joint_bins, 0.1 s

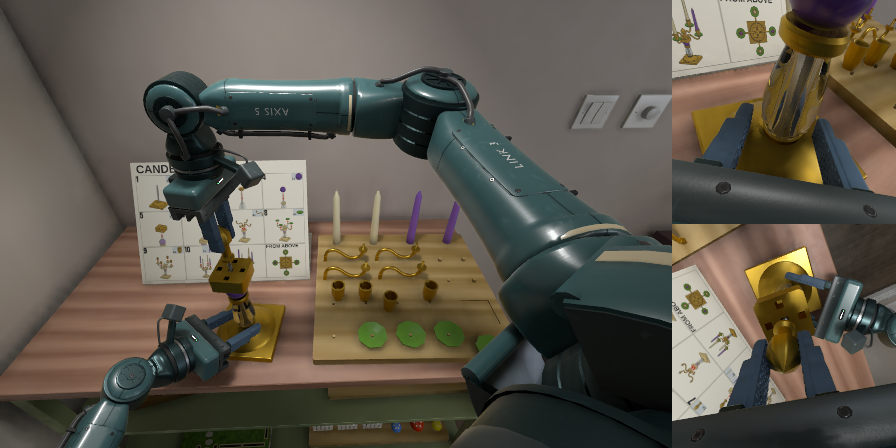R joints 101 28 -94 86 -81 92 -166, 504 -113 260, 0 0 -100, -69 72 0, 26. L joints 27 8 -43 74 83 -40 114, 502 -107 44, 28 -90 -33, -96 -29 0, 54. Torso joints 486. Base. Head -35 37. Camera 99 -50 567, 65 -46 -61, -58 -81 0

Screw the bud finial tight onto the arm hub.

128 128 128 128 128 128 128 2 128 128 128 128 128 128 128 126 128 128 128 128 128 128
